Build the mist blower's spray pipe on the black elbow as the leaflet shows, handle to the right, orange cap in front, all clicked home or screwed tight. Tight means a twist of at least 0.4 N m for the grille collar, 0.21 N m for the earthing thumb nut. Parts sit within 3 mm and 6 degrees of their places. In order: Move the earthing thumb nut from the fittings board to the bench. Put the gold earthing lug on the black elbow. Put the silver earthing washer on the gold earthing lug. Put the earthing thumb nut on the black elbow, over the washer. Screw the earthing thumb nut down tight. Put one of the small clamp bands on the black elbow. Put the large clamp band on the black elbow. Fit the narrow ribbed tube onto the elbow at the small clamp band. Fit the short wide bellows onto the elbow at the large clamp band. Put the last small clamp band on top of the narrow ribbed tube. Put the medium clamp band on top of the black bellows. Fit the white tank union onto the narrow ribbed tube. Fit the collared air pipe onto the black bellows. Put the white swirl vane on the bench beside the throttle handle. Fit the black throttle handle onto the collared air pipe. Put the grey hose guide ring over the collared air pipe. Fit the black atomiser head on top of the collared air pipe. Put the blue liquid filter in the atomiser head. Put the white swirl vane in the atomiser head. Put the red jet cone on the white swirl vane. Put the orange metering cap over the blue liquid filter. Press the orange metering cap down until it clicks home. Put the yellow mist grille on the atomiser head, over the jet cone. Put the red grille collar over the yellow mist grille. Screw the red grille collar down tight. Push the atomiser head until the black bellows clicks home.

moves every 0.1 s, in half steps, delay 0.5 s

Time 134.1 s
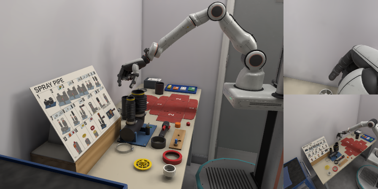C518 R476597590475585454410496542034t521528677i521605678m509562605r486557593l470556585e607488591

R508550516488518513500
R508572510485522518500
R508582504485522518500
R507576502488520515500
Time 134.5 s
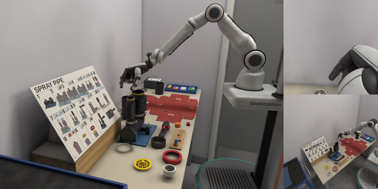C518 R477603598464579450415494552035t521528677i521605678m509562605r486557593l470556585e605490595

R506562500491516512500
R504544499494508506500
R501524497
hold
